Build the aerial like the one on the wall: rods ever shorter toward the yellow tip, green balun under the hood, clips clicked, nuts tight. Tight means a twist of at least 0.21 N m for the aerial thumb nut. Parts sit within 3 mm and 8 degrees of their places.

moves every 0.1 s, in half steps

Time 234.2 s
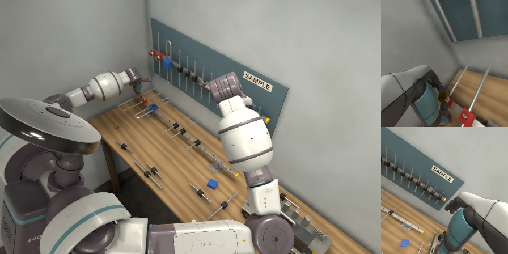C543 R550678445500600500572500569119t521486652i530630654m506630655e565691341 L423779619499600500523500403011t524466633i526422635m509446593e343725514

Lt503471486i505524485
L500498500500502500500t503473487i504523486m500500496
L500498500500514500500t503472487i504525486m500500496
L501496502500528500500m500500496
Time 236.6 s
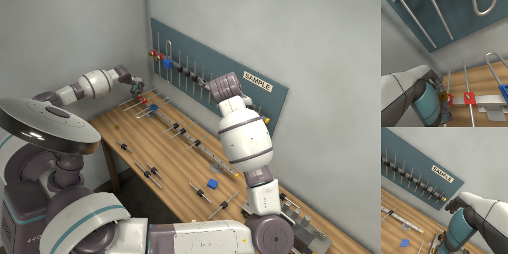C543 R550677445500600500572500569119t521486652i530630654m506630655e565691341 L423779620499600501463501407010t526463633i528423635m509444578e333721512

L503498501499514498500
L500500500500496500500
L500500500501492502500
hold
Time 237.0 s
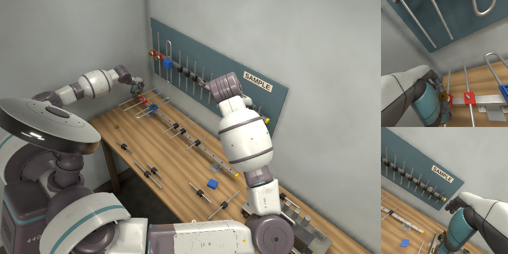C543 R550677445500600500572500569119t521486652i530630654m506630655e565691340 L423779620499600501464501407009t526463633i528423635m509444578e332720512

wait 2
L502498499t500481492i502518491
L502496499t500495498i501505498
Lt500501500i501500500
L500494500
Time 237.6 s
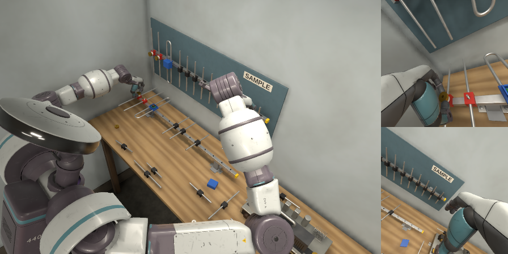C543 R550678445500600500572500569119t521486652i530630654m506630655e565691341 L423779620499600501464501407012t526465634i527422636m509444578e333720512

L500492500t500500499i500500499
L500486500t500501499i500500499
L501460497t500504500i500497499
L504438490t499506501i499493499m500501505
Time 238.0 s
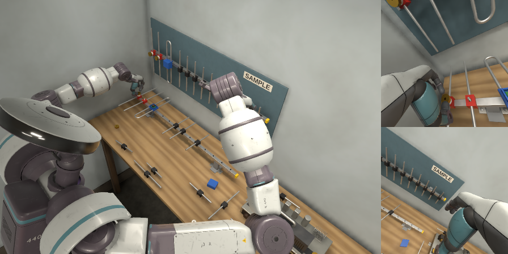C543 R550678445500600500572500569119t521486652i530630654m506630655e565691340 L423773619499600501464501407016t526468634i527419635m509444579e332719513

L520438455500502500500t498504500m500502509
L537458417500504500500t498500499i498497500m500502509
L547484391500506500500m500500507
L553504382498506501500m500499505e469490489
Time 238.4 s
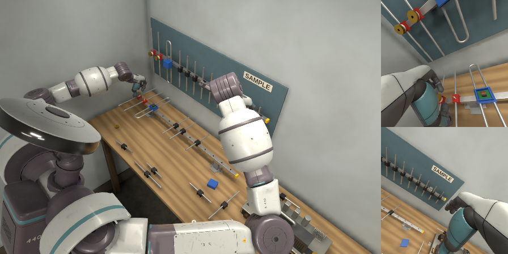C543 R550678445500600500572500569119t521486652i530630654m506630655e565691340 L429765605499600502461502408019t524470633i525414635m509446589e326715511

L555516379498506501500m500499504e479494491
L554520380497506499500
L554520380497508499500
L554520380498508501500
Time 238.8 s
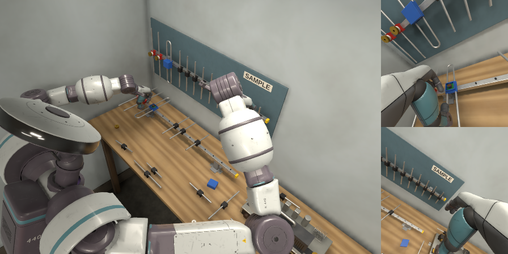C543 R550678445500600500572500569119t521486652i530630654m506630655e565691340 L442769576499600502456502410019t524469633i525415635m509445592e322715509

L555518379498508501500
L555520379496508500500e513520501
L554520380497508499500e518524501
L553518382498508501500e525530503
